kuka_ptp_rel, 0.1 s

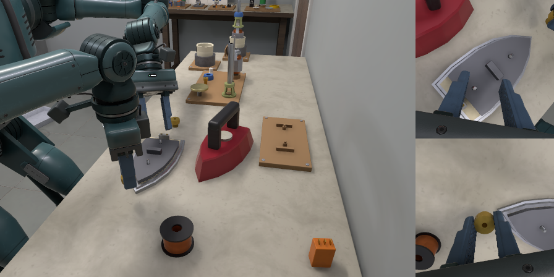R joints 84 44 -85 106 -93 92 -150, 444 -172 62, 0 1 -100, -53 85 1, 23. L joints 82 36 -89 116 -109 56 33, 439 0 69, 27 -50 -82, -78 -61 12, 40. Torso joints 265. Base. Camera 663 -575 401, -16 84 -51, 98 19 0

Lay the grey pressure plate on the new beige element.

R: PTP_REL {A1 0.40, A2 -3.35, A3 -0.04, A4 -1.27, A5 0.16, A6 0.38, A7 0.11}
R: GRIP(0.5)
L: PTP_REL {A1 -0.53, A2 1.65, A3 0.20, A4 -0.59, A5 3.64, A6 -2.56, A7 -7.09}
